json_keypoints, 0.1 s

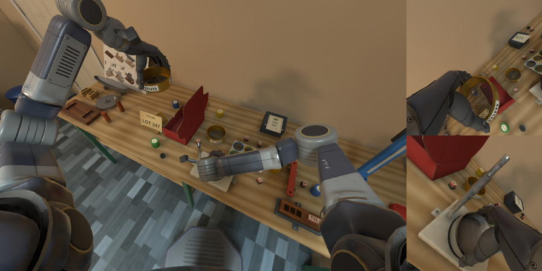R 423 -16 60, -3 -4 -100, 97 -26 -2, 96, tips 16 -11 123, 21 111 120, 4 110 125, -12 106 122, -29 104 102. L 570 211 413, 0 0 -100, -86 51 0, 96, tips 15 12 123, 21 -110 121, 4 -109 125, -12 -105 122, -28 -103 103. Base. Camera 109 7 713, 60 5 -80, 8 -100 0
{"right": {"points": [426.6, -10.8, 179.5, 367.2, -1.1, 60.6, 479.4, -30.7, 58.8], "thumb": [15.6, -10.9, 122.9], "index": [21.2, 110.6, 120.3], "middle": [4.3, 109.8, 125.0], "ring": [-12.4, 106.2, 122.4], "little": [-28.5, 104.0, 102.5]}, "left": {"points": [570.2, 211.0, 532.9, 520.1, 240.0, 412.8, 620.2, 181.4, 412.9], "thumb": [15.4, 12.4, 122.6], "index": [21.3, -110.2, 121.2], "middle": [4.3, -109.3, 125.2], "ring": [-12.3, -105.5, 122.1], "little": [-28.3, -103.4, 102.8]}, "base": [0.0, 0.0, 0.000]}

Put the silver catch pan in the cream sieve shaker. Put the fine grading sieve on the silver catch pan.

{"right": {"points": [426.5, -10.3, 177.3, 369.6, -1.1, 58.3, 477.1, -29.5, 56.6], "thumb": [12.1, 7.5, 124.9], "index": [19.4, 93.7, 124.5], "middle": [4.6, 90.0, 127.2], "ring": [-11.9, 103.2, 123.2], "little": [-28.5, 104.1, 102.3]}, "left": {"points": [569.9, 210.8, 533.4, 521.6, 238.9, 413.3, 618.4, 182.2, 413.5], "thumb": [12.4, -6.4, 124.5], "index": [20.4, -93.0, 125.9], "middle": [5.2, -90.9, 127.1], "ring": [-11.8, -100.7, 123.3], "little": [-28.2, -103.4, 102.8]}, "base": [-0.1, 0.1, 0.000]}
